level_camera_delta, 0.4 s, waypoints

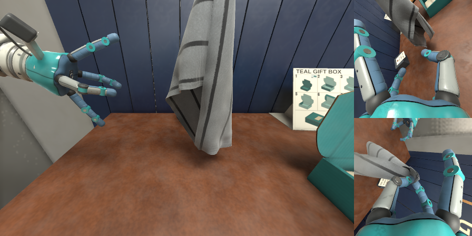R 80 -163 269, -74 57 35, -2 -55 84, 0, tips 0 -5 122, 75 0 122, 0 6 122, -76 0 122. L -143 65 265, 90 37 24, 25 1 -97, 50, tips 0 31 123, 96 0 108, 0 -31 123, -96 0 108. Base. Head 0 28. Camera 322, 0 47 88, 100 0 0

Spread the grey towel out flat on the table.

R499500503486504513500t500515491i500500500m500479486r500500500 L498494505501504496500t500500500i499500500m500500500r501500501 B500500500 E500500
